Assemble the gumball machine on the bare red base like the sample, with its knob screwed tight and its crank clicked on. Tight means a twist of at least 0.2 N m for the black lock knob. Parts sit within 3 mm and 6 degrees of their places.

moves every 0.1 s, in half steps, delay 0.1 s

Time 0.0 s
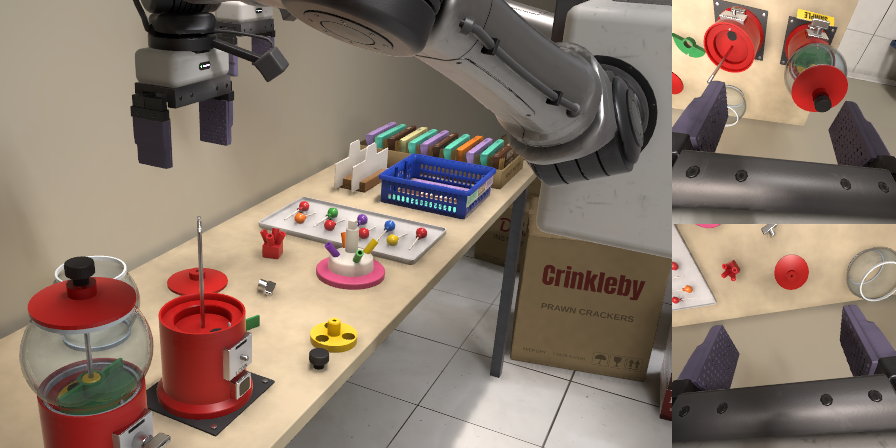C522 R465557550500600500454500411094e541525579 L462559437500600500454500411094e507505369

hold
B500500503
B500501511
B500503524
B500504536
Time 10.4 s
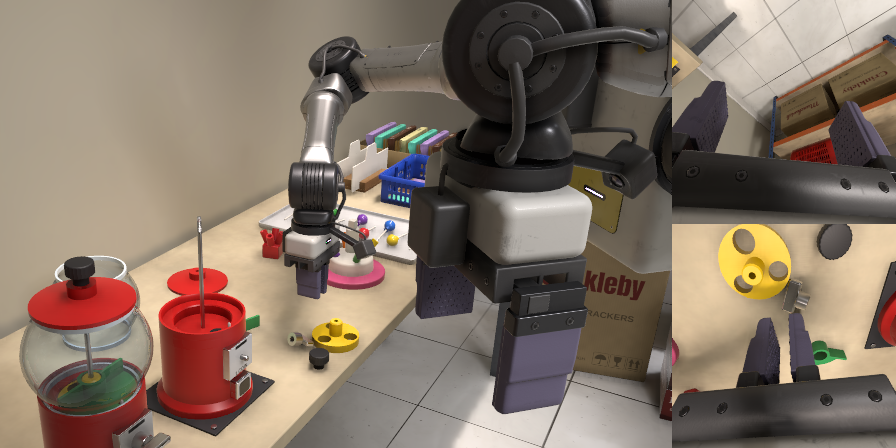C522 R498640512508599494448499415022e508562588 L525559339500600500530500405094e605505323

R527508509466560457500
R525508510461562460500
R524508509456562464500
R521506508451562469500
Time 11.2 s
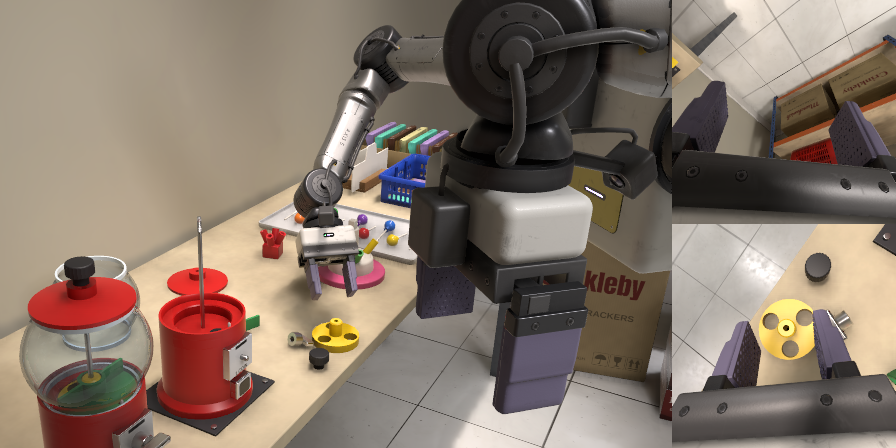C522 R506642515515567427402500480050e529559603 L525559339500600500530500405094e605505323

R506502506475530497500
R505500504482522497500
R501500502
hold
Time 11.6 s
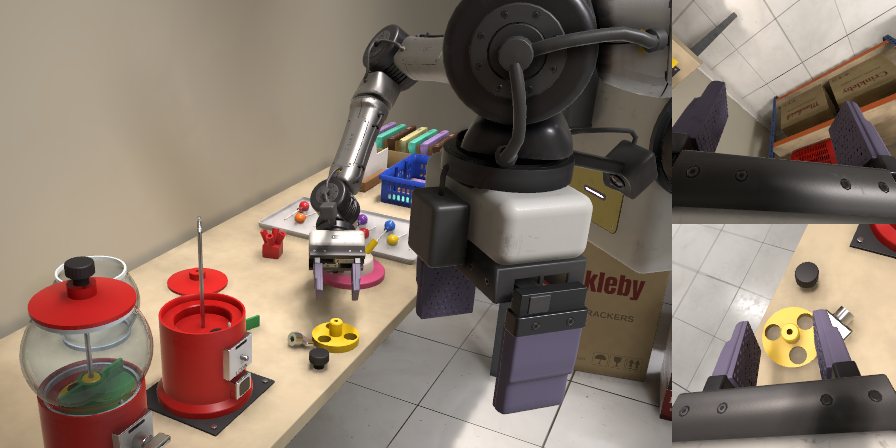C522 R507643516503556417400500497050e532558605 L525559339500600500530500405094e605505323

R499500498498500501500
hold
hold
hold
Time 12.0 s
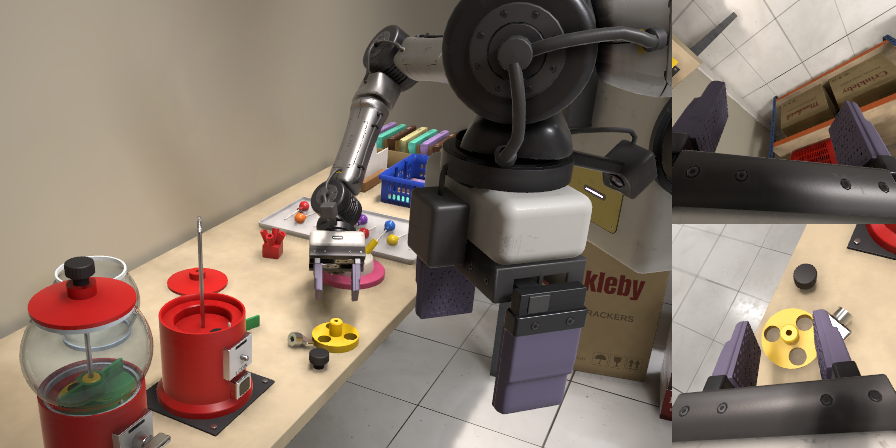C522 R507643516503556417400500497050e532559605 L525559339500600500530500405094e605505323

R501512490
R500526481
R501536478
R499538484
R500536493
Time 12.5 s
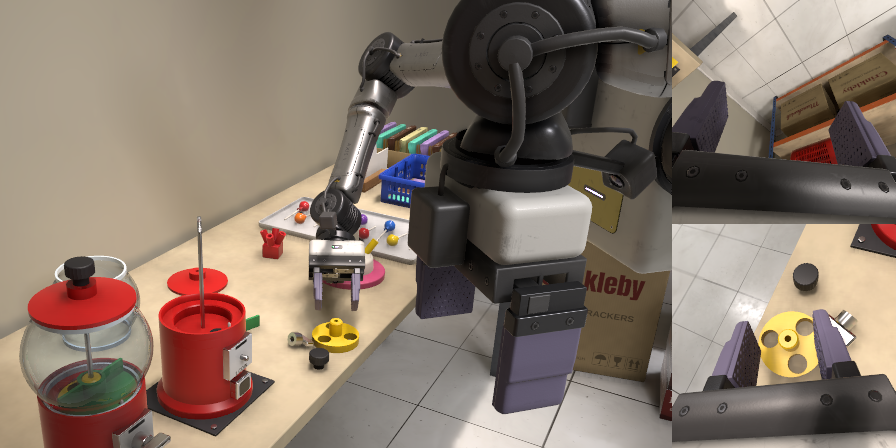C522 R507648512503556417400500497050e529564602 L525559339500600500530500405094e605505323

R501532497502500499465
R500524500
R500516500
R500508500
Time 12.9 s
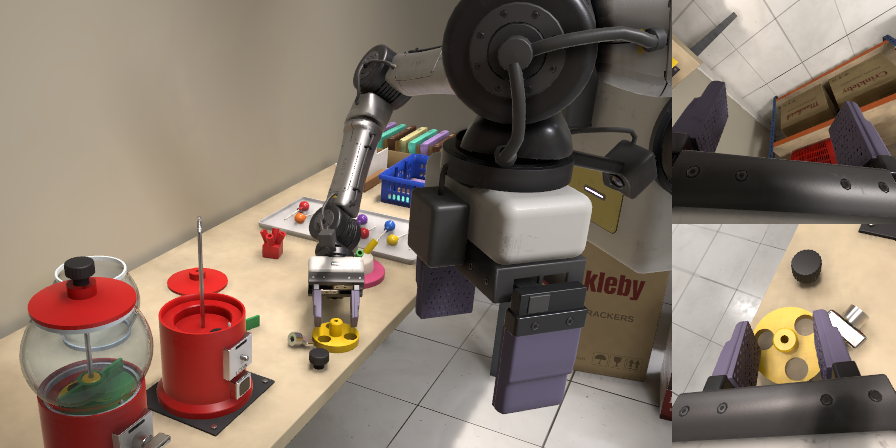C522 R507654512503556417400500496044e528568600 L525559339500600500530500405094e605505323

hold
hold
hold
hold
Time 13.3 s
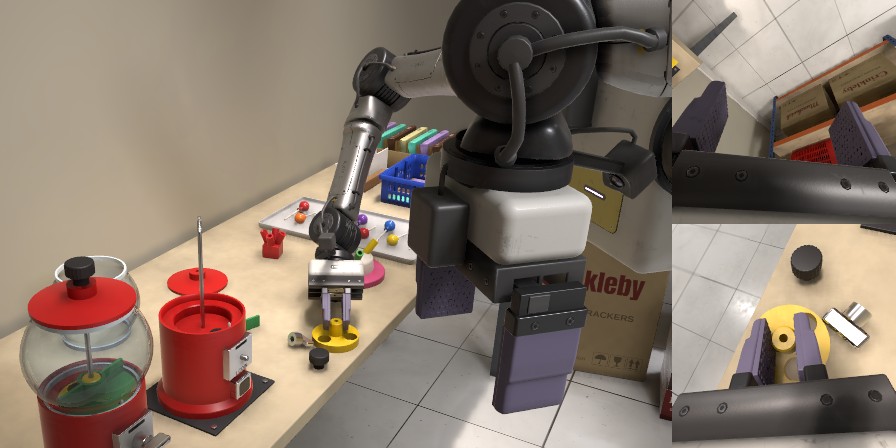C522 R507655512503556417400500496020e527568600 L525559339500600500530500405094e605505323

hold
R500480500
R500460500
R495436496500498500500
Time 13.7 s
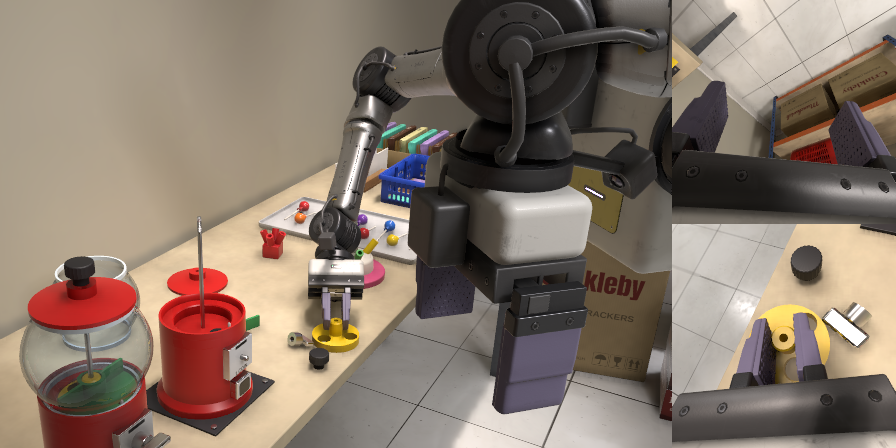C522 R507652512503556417400500497020e528566601 L525559339500600500530500405094e605505323

R486420490497494499500
R474410476497490499500
R461404468500484500500
R454404460500482500500
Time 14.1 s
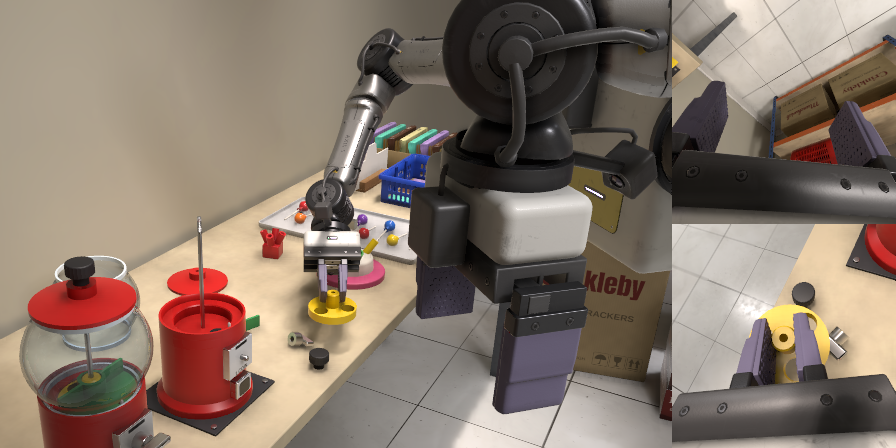C522 R503636509507556417400500492020e529558603 L525559339500600500530500405094e605505323

R450404458500480500500
R449404456500480500500
R449406456500480500500
R449406456499480498500
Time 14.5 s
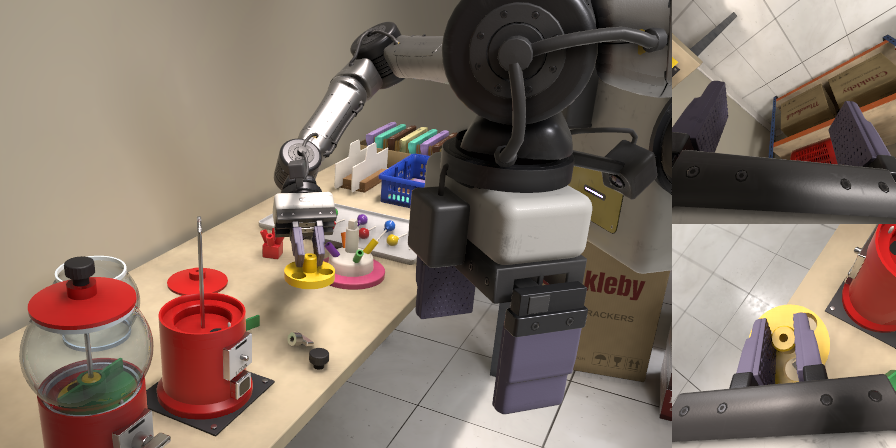C522 R493616500519556420403500477020e523557600 L525559339500600500530500405094e605505323

R450406458499480498500
R450406458498480501500
R449406456498480501500
R449406456500478500500
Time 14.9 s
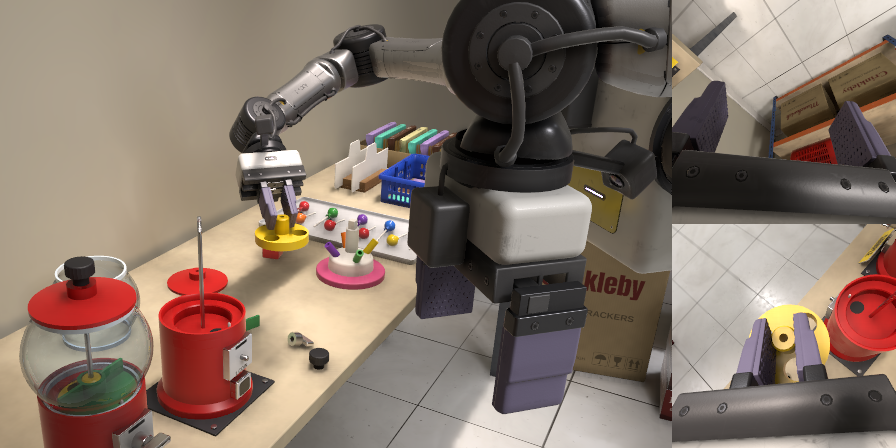C522 R482597492530556423407500463020e512556593 L525559339500600500530500405094e605505323

R446410454500476500500
R439430446500468500500
R430452440500458500500
R429476438500454500500
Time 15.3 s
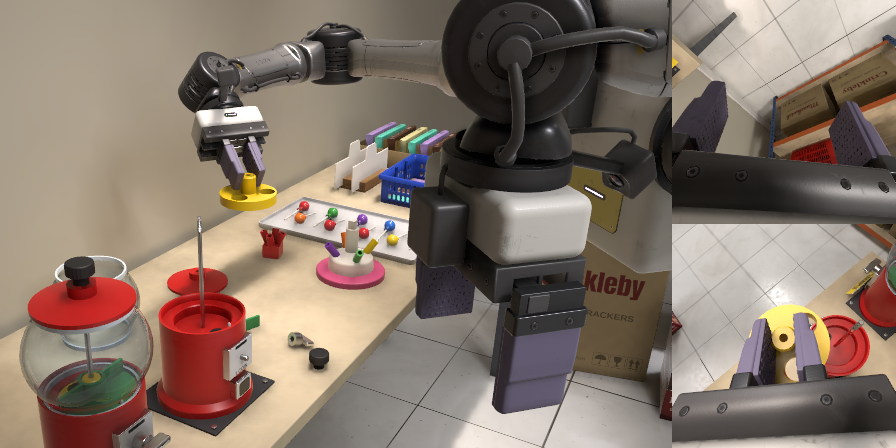C522 R471580482546556431416501445020e495555576 L525559340500600500530500405094e605505323

R435496444498454501500
R459520464500466500500e453506412
R482532485500480500500e478508453
R496526500500492500500e492504484
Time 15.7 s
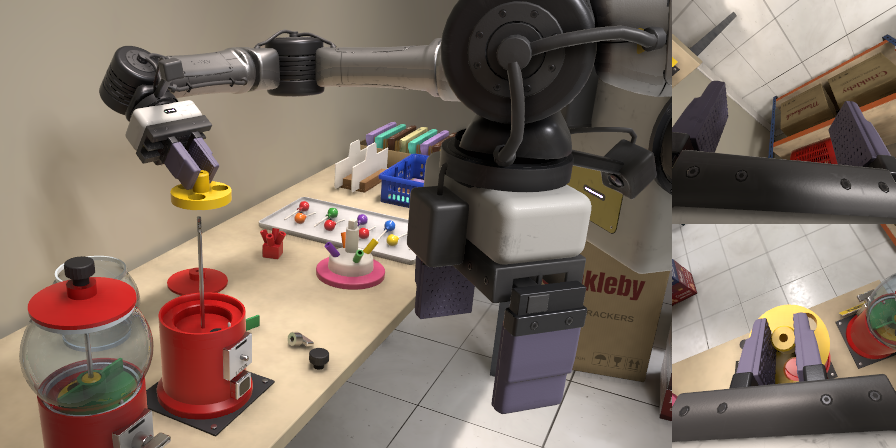C522 R459580472563556446435501424020e484557558 L525559339500600500530500405094e605505323

Re500506496
hold
hold
R503512501500498500500
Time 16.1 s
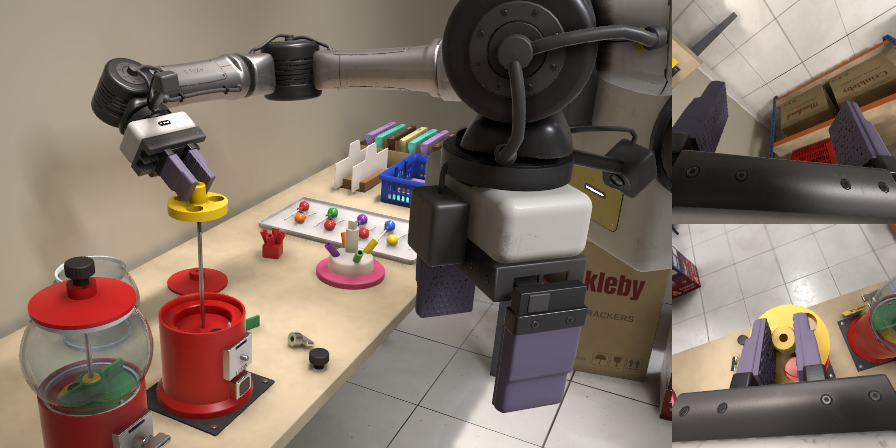C522 R459582472564556448437500423020e484557557 L525559339500600500530500405094e605505323

R503520501499496503500
R500532500
R500540500
R500562500
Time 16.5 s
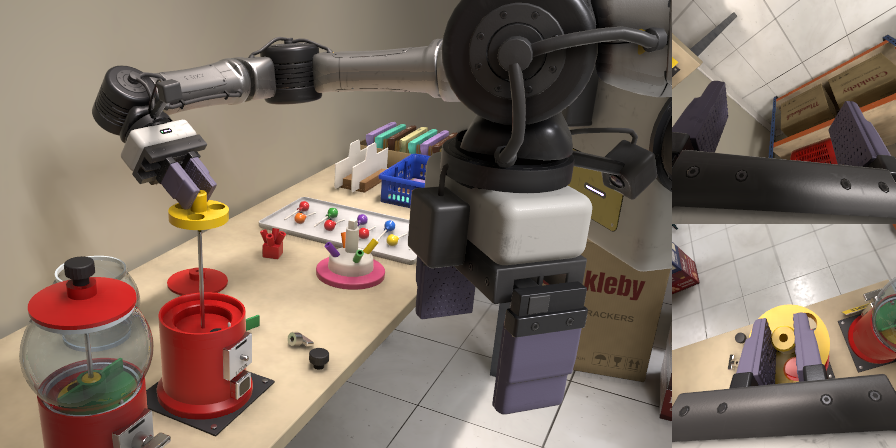C522 R459587472565556449438499421020e484560557 L525559339500600500530500405094e605505323

R500584500e503534493
R500600500e504540491
R500604500e504542488
R500600500e504542483
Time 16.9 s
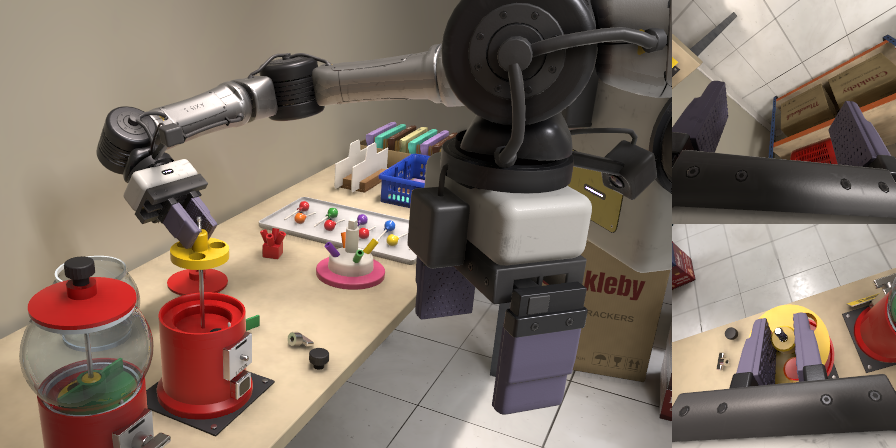C522 R459604472565556448438499421020e485568555 L525559339500600500530500405094e605505323

R500594500e506542482
R500574500e504532483
R500556500e502522487
R500538500
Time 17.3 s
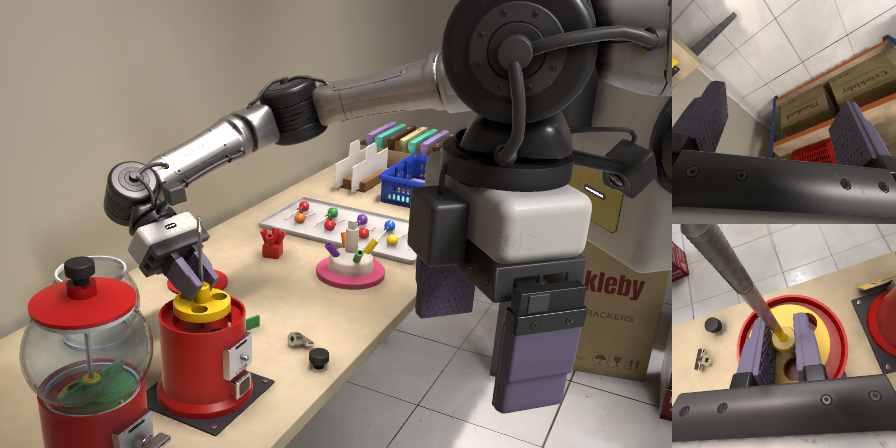C522 R459622472565556448438499421020e485575551 L525559339500600500530500405094e605505323

R500528500
R500516500
hold
hold
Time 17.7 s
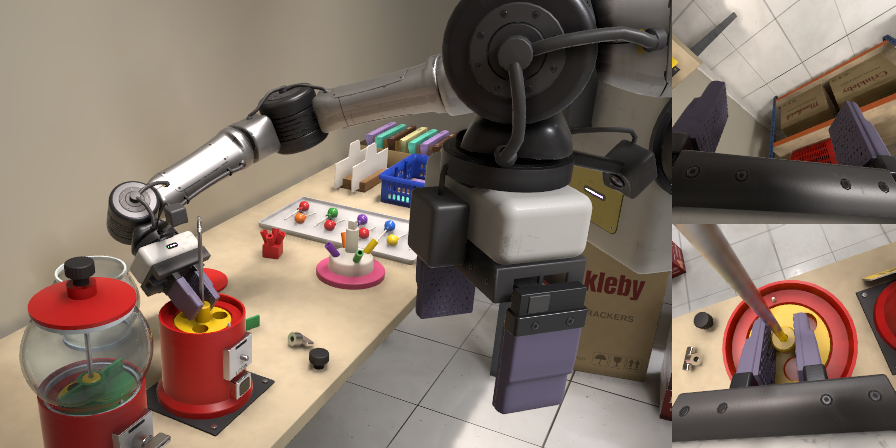C522 R459627472565556449438499421020e486577550 L525559339500600500530500405094e605505323

hold
R501506502
hold
hold
R500504500
R500502500500500500522
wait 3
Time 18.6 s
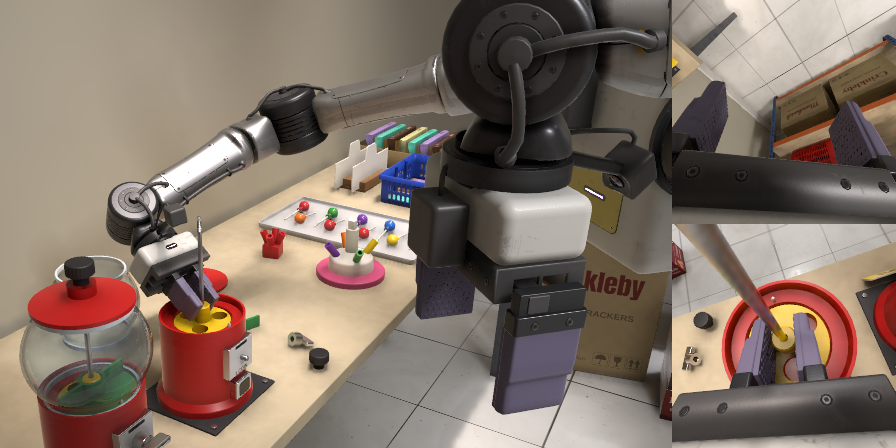C522 R459627472565556449438499421028e486577550 L525559339500600500530500405094e605505323

hold
hold
R498496501
R489486509
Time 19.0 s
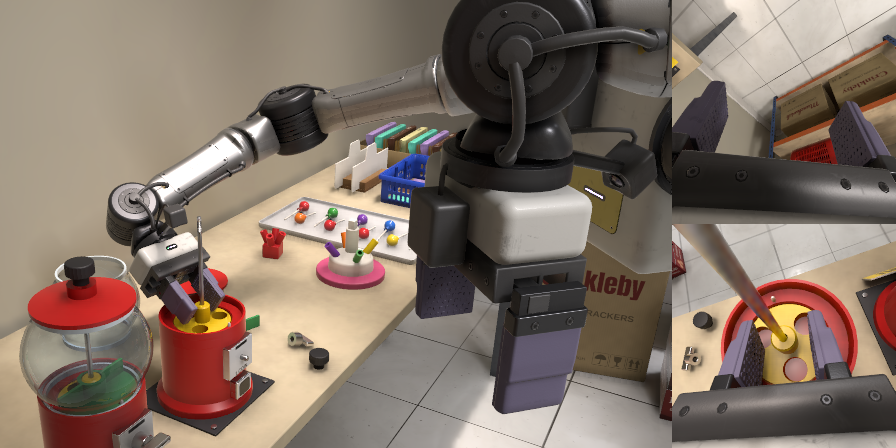C522 R459627472565556449438499421042e486577550 L525559339500600500530500405094e605505323

R477472519
R468460532502498503500
R472454543506492506524
R506464555513474520500
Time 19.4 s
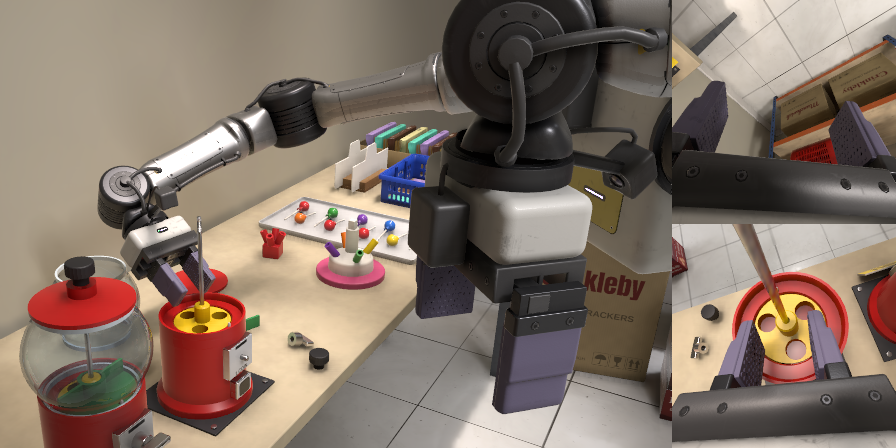C522 R454620478565558451440499420042e485572552 L525559339500600500530500405094e605505323

R547478565520454537500
R576490570524440551500
R585500572522434555500
R585514570515432559500e533458572
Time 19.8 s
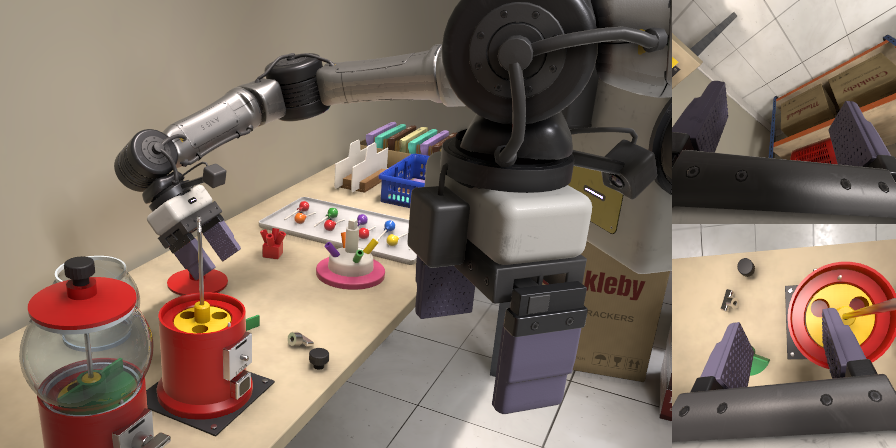C522 R467617492554583485474499403066e488563564 L525559339500600500530500405094e605505323

R580528565507432561500e540472572
R575550560497434560500
R568570552494434558500
R561588545488438552500
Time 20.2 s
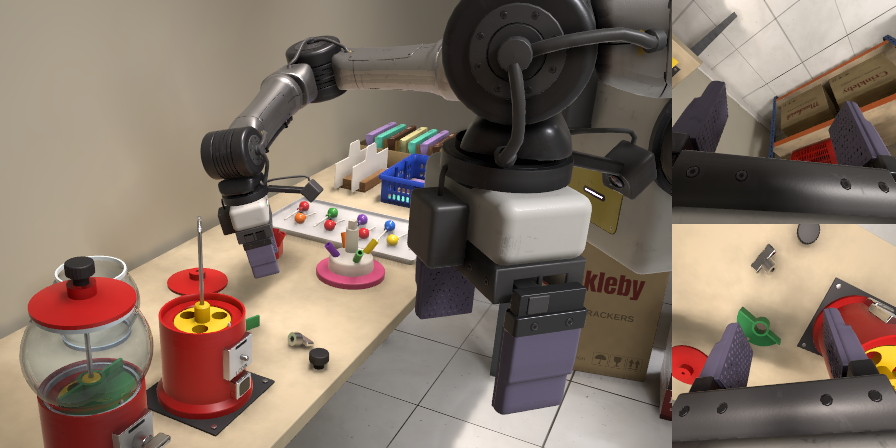C522 R482626504516599503522499402066e498561579 L525559339500600500530500405094e605505323

R553596536483444548500
R547596530480450543500
R542586526478454537500
R533566519482464528500
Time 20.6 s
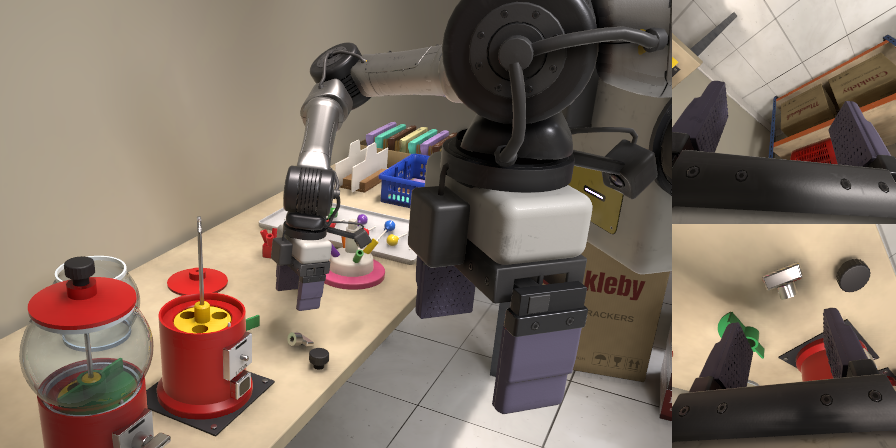C522 R492646511486599490556499417066e510567589 L525559339500600500530500405094e605505323

R522544512487474517500
R510522505494488509500
R501506502498496504500
hold
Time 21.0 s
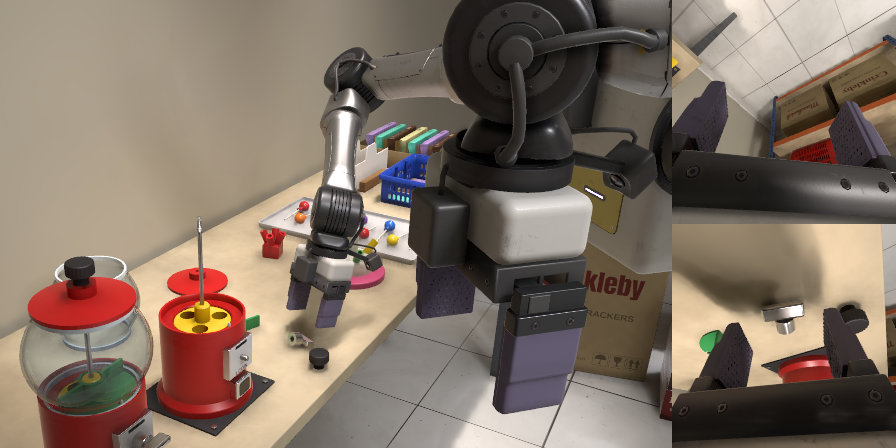C522 R496652512480596482566500425066e514568592 L525559339500600500530500405094e605505323

hold
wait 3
R497500499
hold
hold
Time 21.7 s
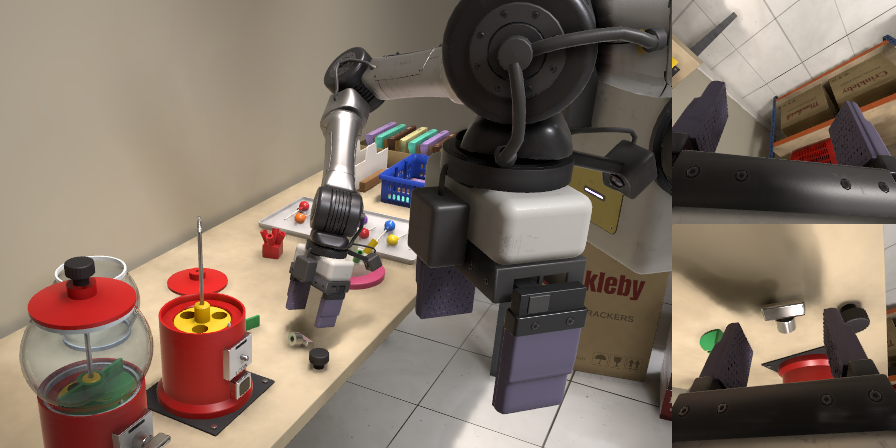C522 R495651512479596482566500425066e514568592 L525559339500600500530500405094e605505323

hold
R495518496
R489536493498502501500
R489544490
R493540493500500500460e484516482
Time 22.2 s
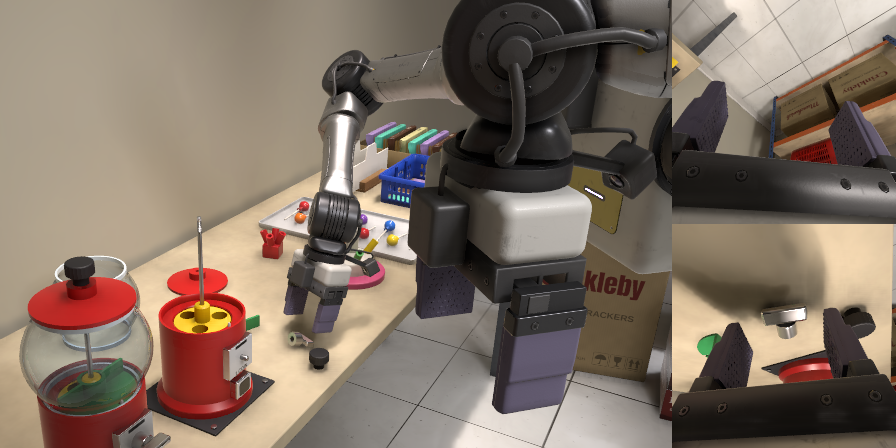C522 R494656511479596482565500424066e512571589 L525559339500600500530500405094e605505323

R496530498500500500460
R497518499500500500460
R501508502
R503504498499500498460
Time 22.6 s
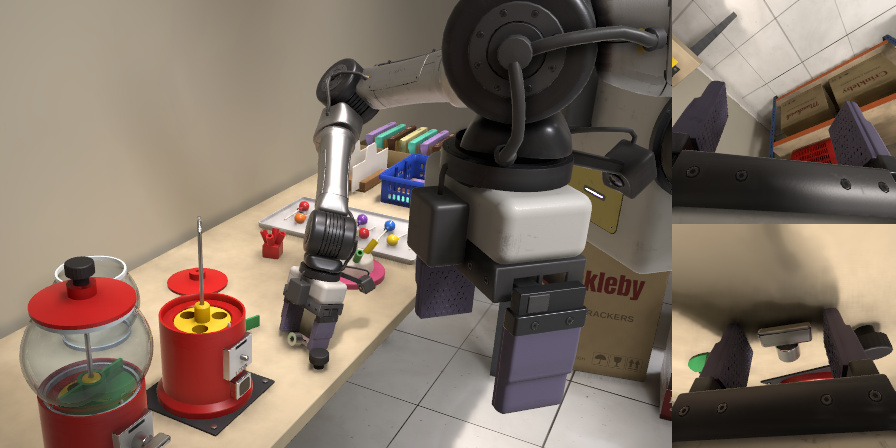C522 R493661511479596482565500424059e510573588 L525559339500600500530500405094e605505323

R503504498500500500460
R505504497500500500460
R505504497499500498490
R503504498499500498490
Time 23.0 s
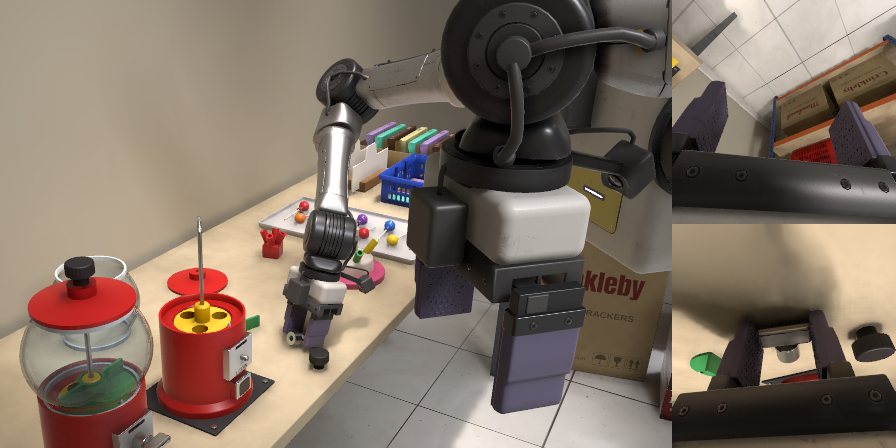C522 R493661511479596482565500424045e510573588 L525559339500600500530500405094e605505323

R503504498500500500490
hold
hold
hold
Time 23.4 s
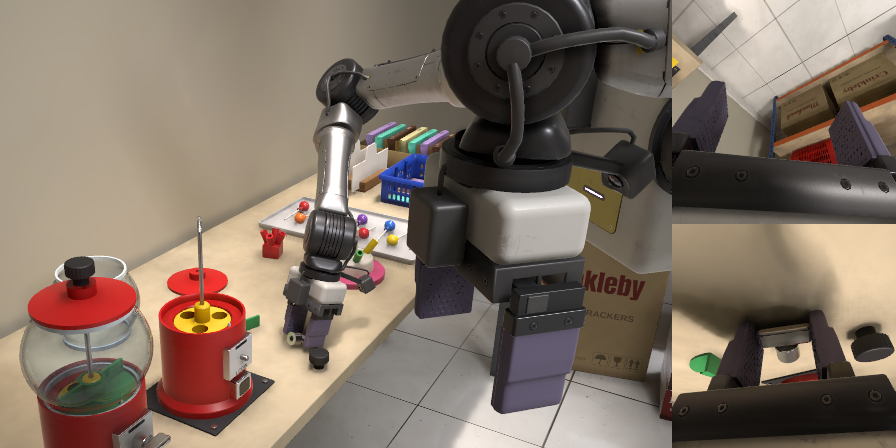C522 R493661511479596482565500424045e510573588 L525559339500600500530500405094e605505323

hold
R503486498
R502466496499502498500
R498444485501510497500
R495434470504520495500
R494442438506540491500
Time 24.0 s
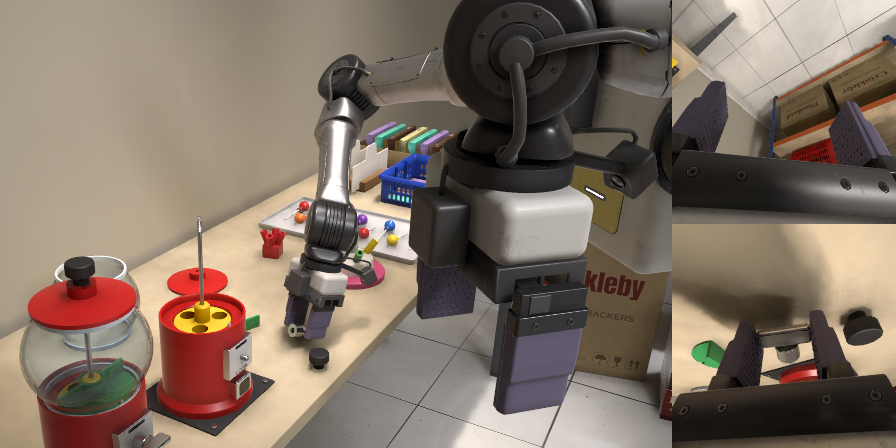C522 R493653509479596483561499421045e509570588 L525559340500600500530500405094e605505323

R494458410508556486500
R493470394507566481500
R494474391506568480500e427532385
R495478393505568481500e439530387
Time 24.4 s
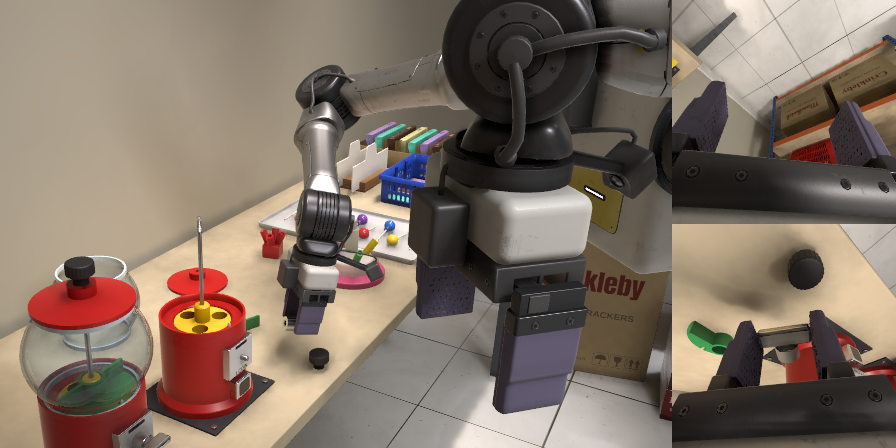C522 R491645491486599495525499403045e495577569 L525559339500600500530500405094e605505323

R495476393502568480500
R495476390499570479500
R493480394496566482500
R480492418495556484500
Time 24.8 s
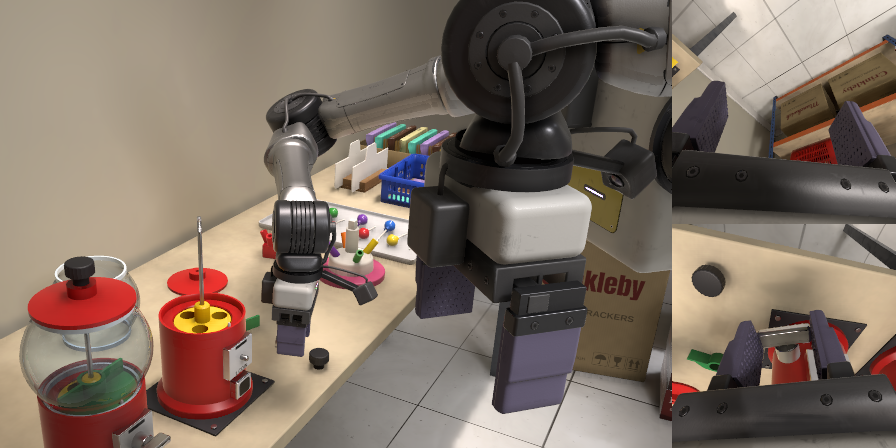C522 R490640469500600500477500403045e487583547 L525559339500600500530500405094e605505323

R468506449495542489500
R465516482497524495500
R471518502
R484514508498502501500
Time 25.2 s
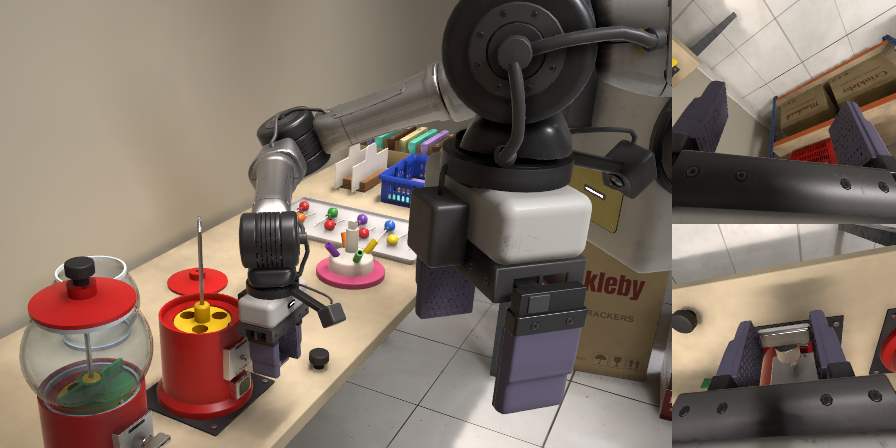C522 R484641459506600497453500412045e487585542 L525559339500600500530500405094e605505323

hold
hold
hold
hold
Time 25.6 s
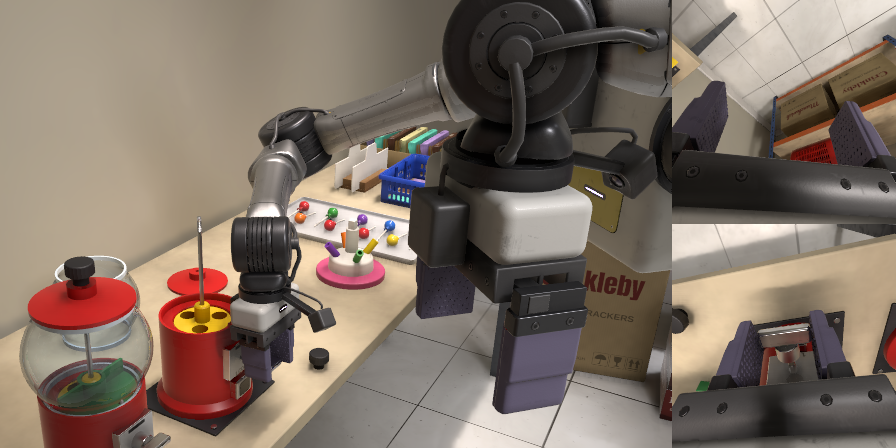C522 R483642460506600496453499412045e487586543 L525559339500600500530500405094e605505323

R493496504
R487494506502498499500
R485496507
R487498506
R485500507
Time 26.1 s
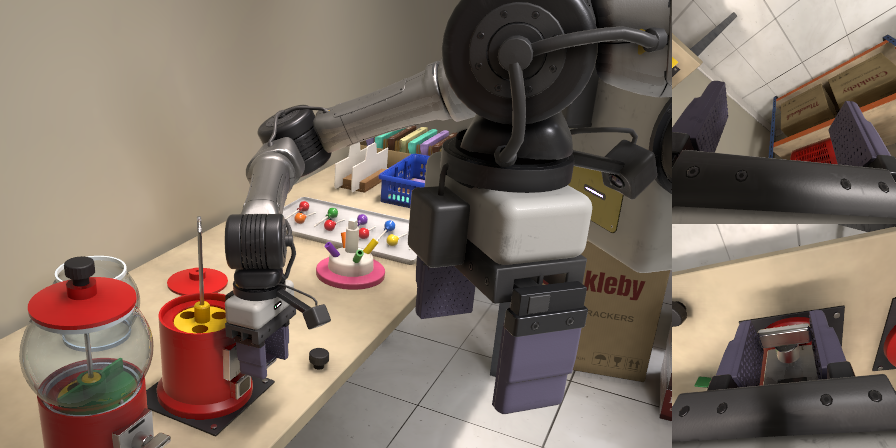C522 R481642461506600497453500412045e487584543 L525559339500600500530500405094e605505323

R484500508
R480498510501502502500
R480496513
R473496517502502503500
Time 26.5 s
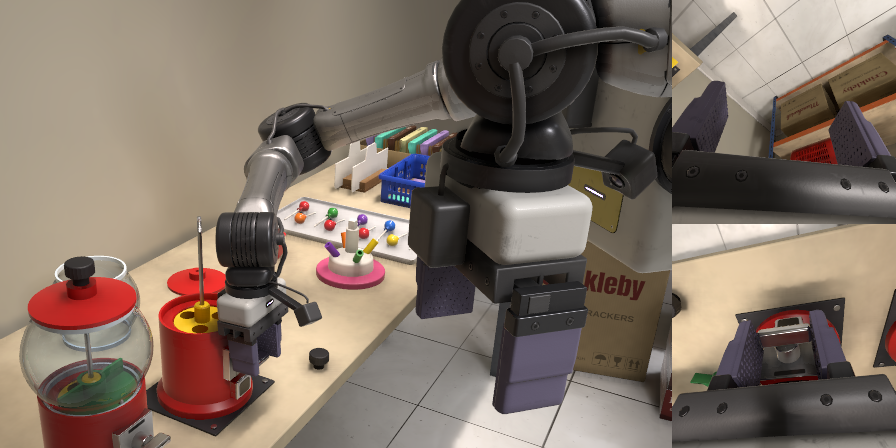C522 R479642462507600497453500412045e487584544 L526559339500600500530500405094e605505323

R466496521503502505500
R463496520
hold
hold
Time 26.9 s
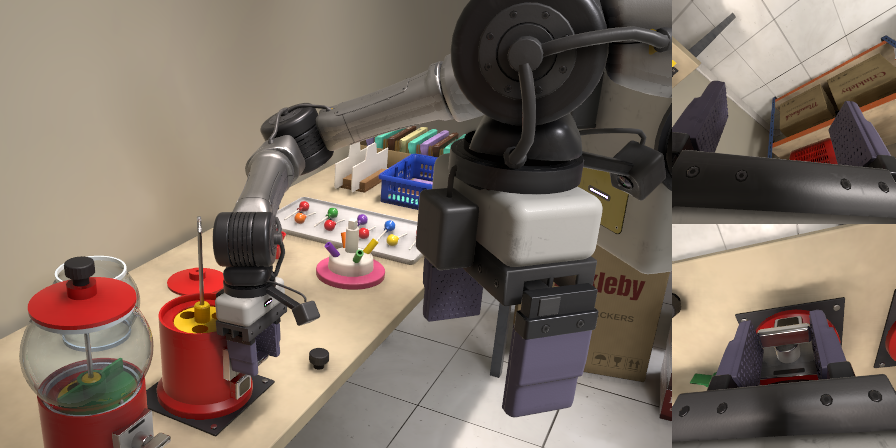C522 R478642462508600496453500412045e487583545 L527559339501600500530499405094e605505323

R478496514
R488498507503500505500
R498498501502500503500
R507500496501498502500
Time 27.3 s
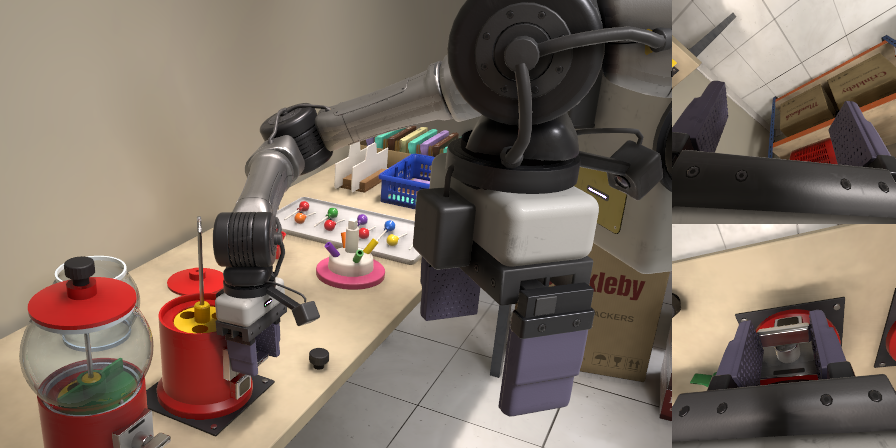C522 R478642462507600497453500412045e487584544 L526559339500600500530500405094e605505323

R509500495
hold
hold
R503500498500500500500
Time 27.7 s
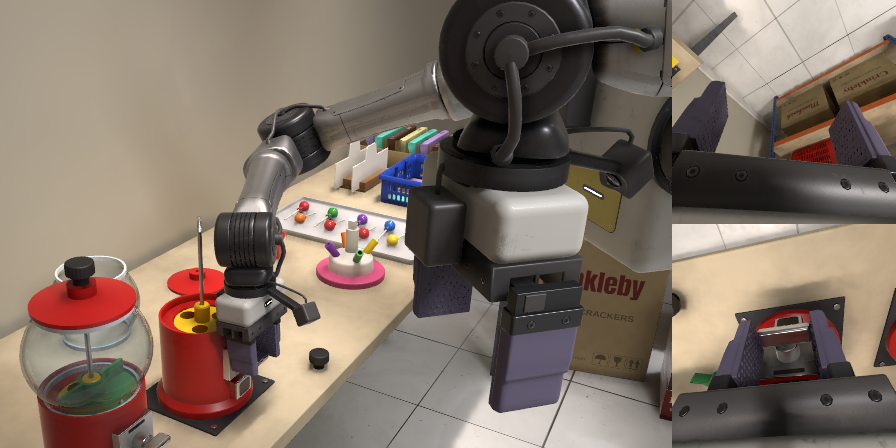C522 R478642462507600497453500412045e487584544 L525559340500600500530500405094e605505323

hold
hold
hold
R500500500
hold
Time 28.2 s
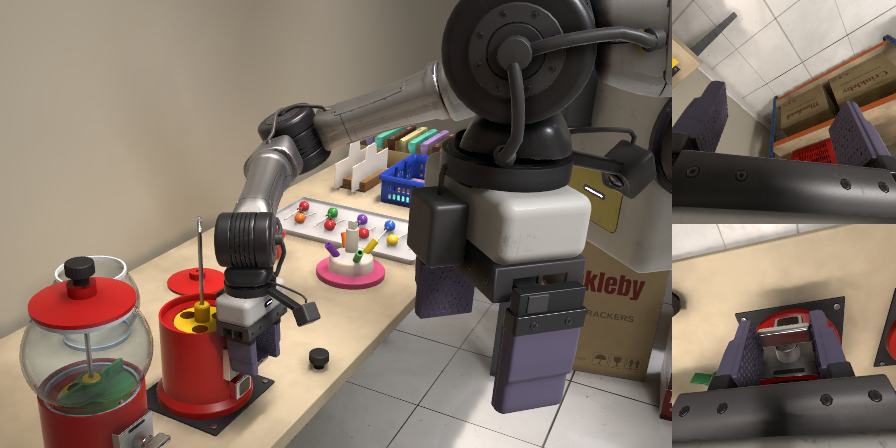C522 R478642462507600497453500412045e487584544 L525559339500600500530500405094e605505323

hold
hold
R500500500500500500517
hold
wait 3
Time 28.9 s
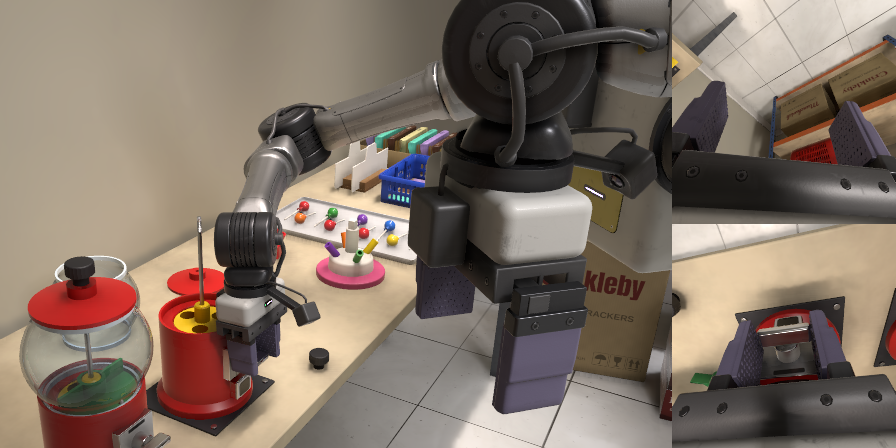C522 R478642462507600497453500412047e487584544 L525559339500600500530500405094e605505323

hold
hold
R510490494
R527474486500498500494
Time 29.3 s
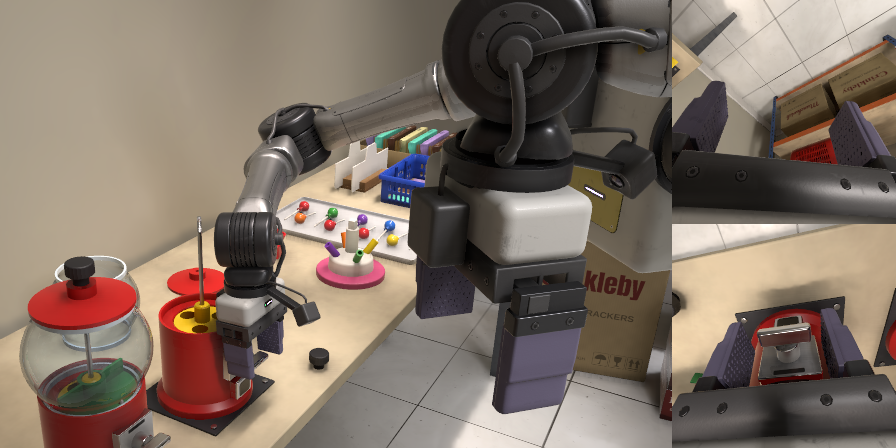C522 R478642462507600497453500412062e487584544 L525559339500600500530500405094e605505323

R540460492500494500500
R546452509500486500500
R547458546501474502500
R546472587501460502500
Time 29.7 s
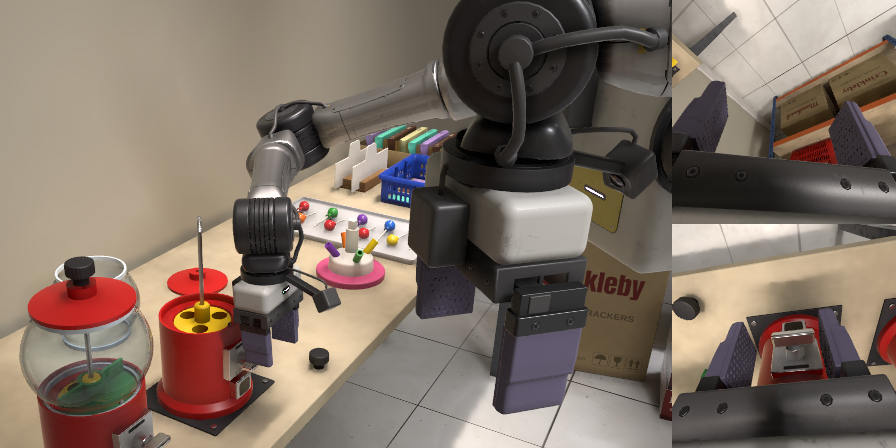C522 R487633462506600497459500409056e486581547 L525559339500600500530500405094e605505323

R527492612501448502500
R502510621501438502500
R469528613502434503500
R441544598500436504500
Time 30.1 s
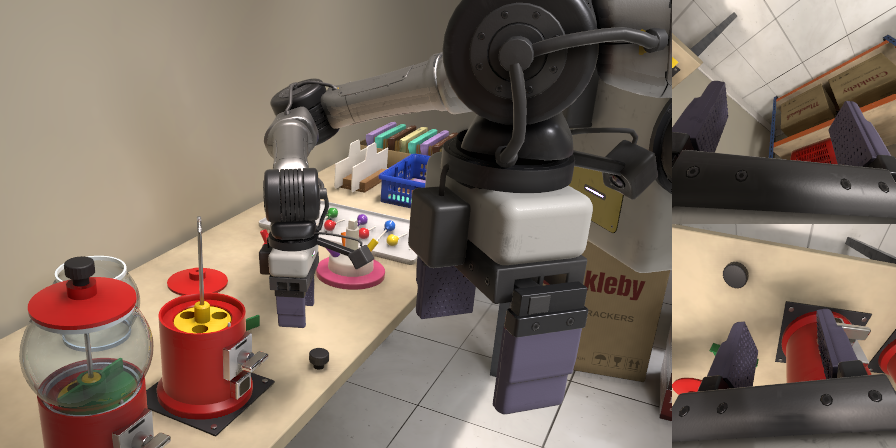C522 R490633485505600500497500400056e494574568 L525559339500600500530500405094e605505323

R424552587499438503500
R419554583499438503500
R423552581499440503500
R427550576498444504500
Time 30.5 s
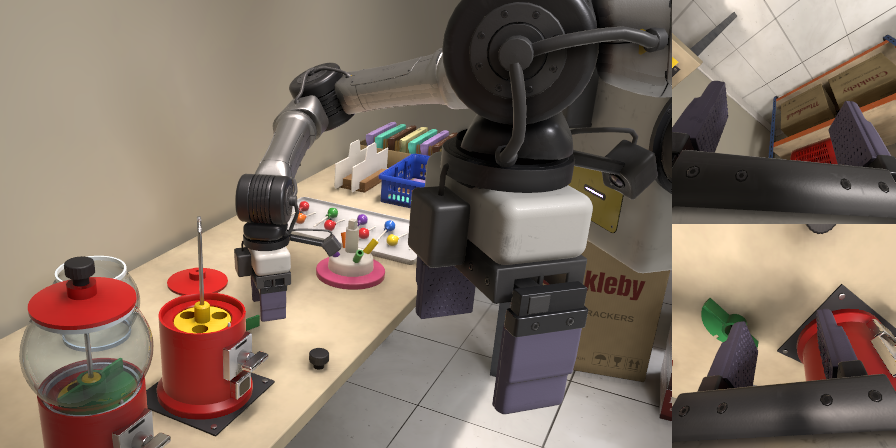C522 R475643503502600501540500408056e499572577 L525559339500600500530500405094e605505323

R441540560498454504500
R456530543499466503500
R475516525499480503500
hold
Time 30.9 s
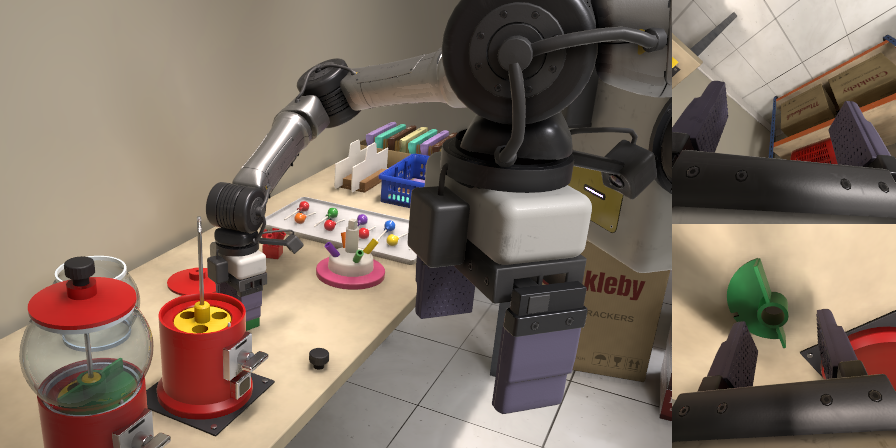C522 R464651515501600500565500424056e501571579 L525559339500600500530500405094e605505323

hold
hold
R499500498
hold
R500504500
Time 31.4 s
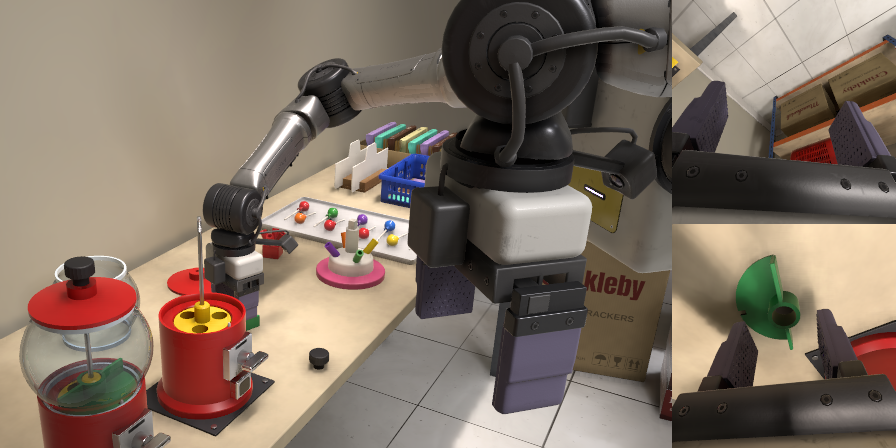C522 R464651515500600500566500425056e501571579 L525559339500600500530500405094e605505323

R500520500
R502536499
R502542499
R503538501502502499469
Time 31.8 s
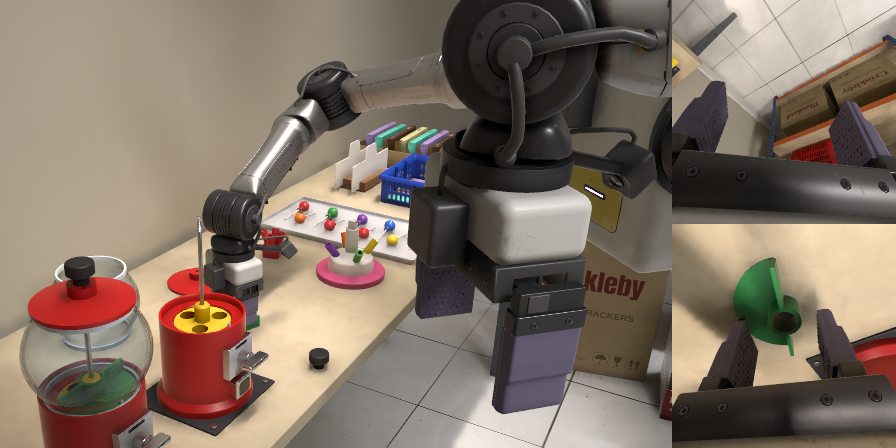C522 R464656515500600500566500425056e501574578 L525559339500600500530500405094e605505323

R501528502
R500518500500500500500
R500510500
hold
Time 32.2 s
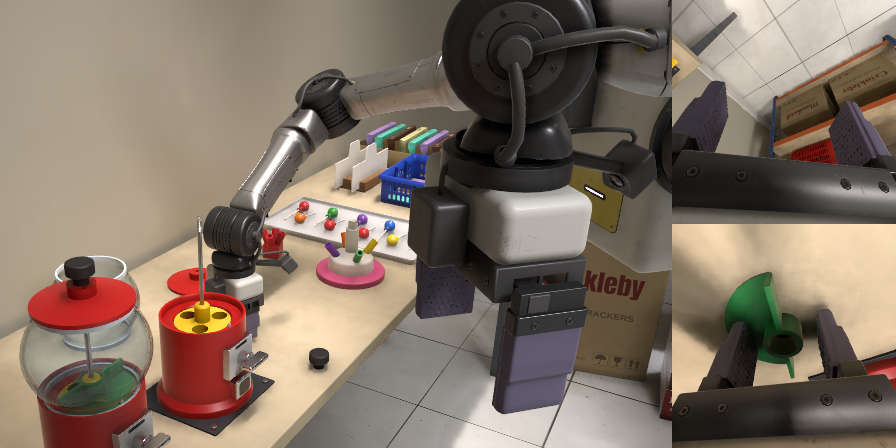C522 R464661515500600500566500425048e501576576 L525559339500600500530500405094e605505323

R500500500
hold
hold
hold
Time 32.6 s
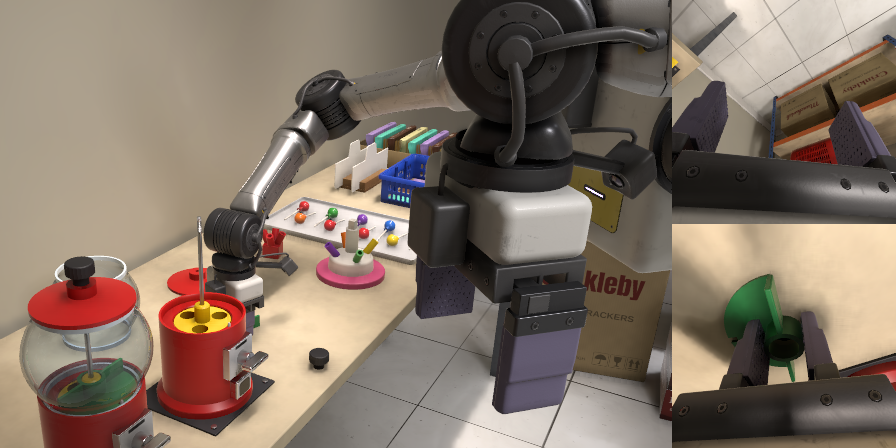C522 R464662515500600500566500425031e501576576 L525559339500600500530500405094e605505323

hold
R500496500500502500500
R500486500500508500500e498488504
R500476500500522500500
R498480501500548500500
R498492501500572500500
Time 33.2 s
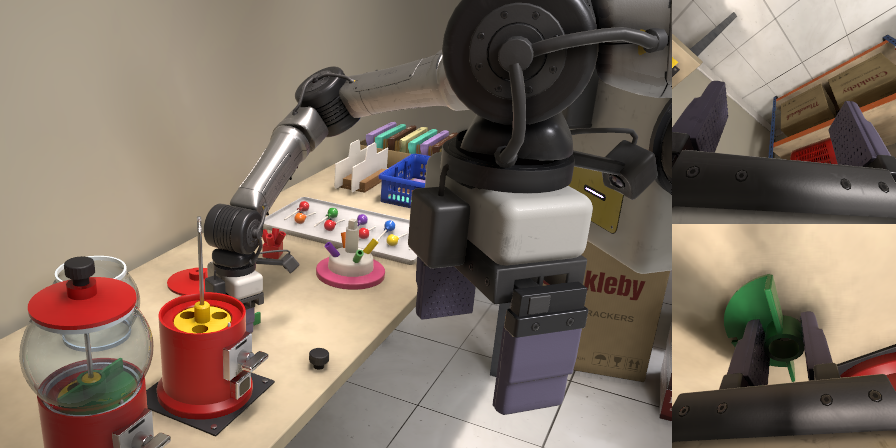C522 R464658515500600500557500418031e501574577 L525559339500600500530500405094e605505323

R502500499499592498500
R502500499500602500500
R500500500500606500500
R498500501500602500500
